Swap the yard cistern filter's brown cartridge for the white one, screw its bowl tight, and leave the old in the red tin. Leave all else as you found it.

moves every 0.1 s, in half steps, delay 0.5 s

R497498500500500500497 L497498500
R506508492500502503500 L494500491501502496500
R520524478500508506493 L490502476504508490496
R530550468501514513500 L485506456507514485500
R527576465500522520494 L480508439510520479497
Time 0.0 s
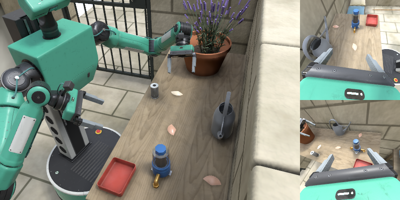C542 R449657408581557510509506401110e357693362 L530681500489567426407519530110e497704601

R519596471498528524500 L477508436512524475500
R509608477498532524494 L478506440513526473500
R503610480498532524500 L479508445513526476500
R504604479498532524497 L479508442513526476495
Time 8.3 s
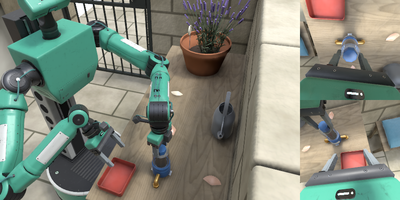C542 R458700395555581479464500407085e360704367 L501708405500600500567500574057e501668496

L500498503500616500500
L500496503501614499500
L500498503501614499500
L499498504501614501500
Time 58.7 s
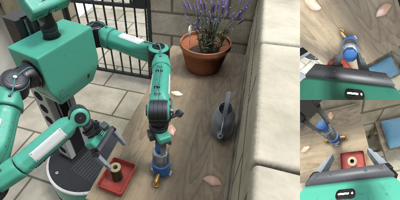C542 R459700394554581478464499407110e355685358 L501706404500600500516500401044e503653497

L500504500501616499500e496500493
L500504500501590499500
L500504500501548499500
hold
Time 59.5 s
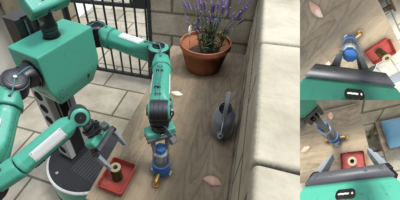C542 R459700394554581478464499407110e355685358 L501707405499600500402499478044e503654497

R503498503
hold
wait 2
L500502500499500499513
L500500500499492499500
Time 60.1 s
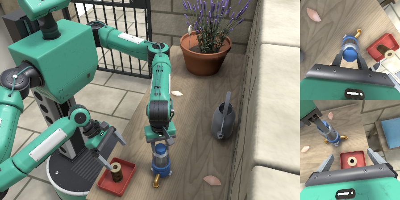C542 R459700394554581478464499407110e356685358 L501707405499600500402499481044e502654496

L499498501499454499500
L499496504499412499500e500498497
L499496504499388499500
R499498504 L500496503499384499500
L500498503499384499500e499500496
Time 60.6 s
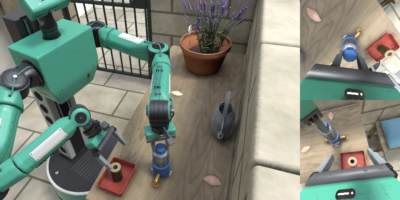C542 R459700394554581478464499407110e356685358 L501707404499600500402499480057e502654496

L500498503499384499500
L500496503499384499500
L499500504500384500500e496502493
L500498503500382500500
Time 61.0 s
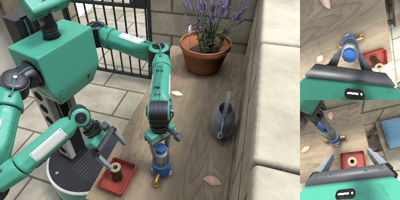C542 R459700394554581478464499407110e356685358 L501707404500600500432500427057e503654497

L499498501499382499500
L497498503499384499500e497504497
L499498504497384500500
L500496503497384500500e499500496
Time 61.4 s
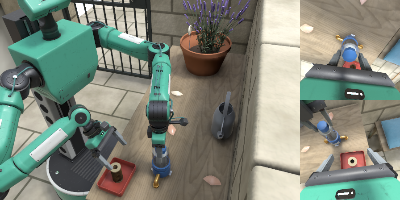C542 R459700394554581478464499407110e356685358 L501707404500600500508500400057e502654497

L500498503499384499500
L500498503499384499500
L500500503499384501500e497502494
L500498503499382501500
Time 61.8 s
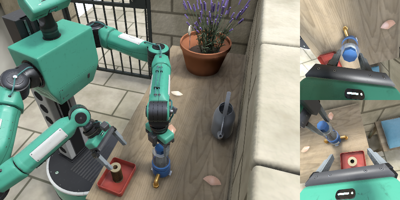C542 R459700394554581478464499407110e356685358 L501707404500600500580500439057e503654497

L500496503499384499500
L497498503499384499500e497504497
L497498503499384499500
L500498503497384500500
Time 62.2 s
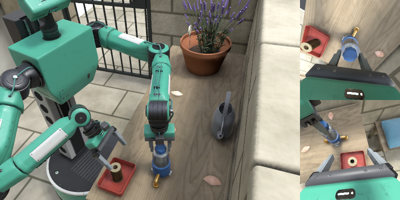C542 R459700394554581478464499407110e356685358 L501707404500600500598500518057e503654497

L500498503497392500500e499500496
L500498503500430500500
L499498504500472500500
hold
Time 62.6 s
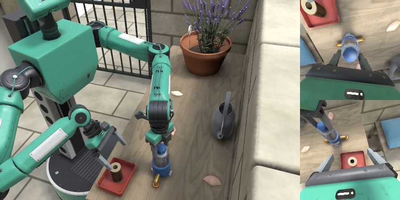C542 R459700394554581478464499407110e356685358 L501707404500600500553500585057e502654496

L500498503500500500460
L500498503500500500460
L499498501500500500460
L500498500497500500490
